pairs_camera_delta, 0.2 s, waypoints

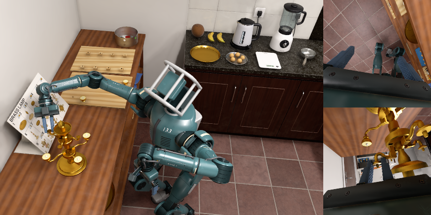R -561 113 1510, 16 98 -8, 97 -14 18, 21. L -69 328 1318, -4 73 68, -63 -55 55, 110. Base. Camera 1407, 4 -73 -68

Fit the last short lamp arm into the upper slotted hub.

R: position x=+2 y=+4 z=+5 rotation rx=-0.5 ry=-0.1 rz=-0.1 grip=-21 | L: position x=+0 y=+0 z=+0 | base forward=+0 left=+0 turn_left=+0.0
